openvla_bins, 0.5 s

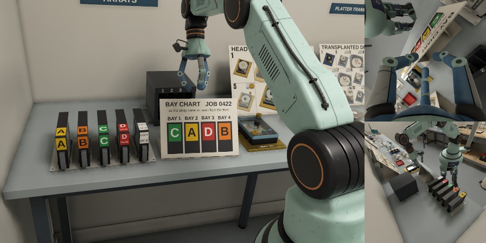R 48 -117 1019, 3 100 6, -30 -5 95, 34, tips 0 -25 147, 22 13 147, -22 13 146. Camera 560, 7 -89 -45

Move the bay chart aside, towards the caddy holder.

130 130 133 128 145 132 62 128 128 128 128 128 128 128 128 128
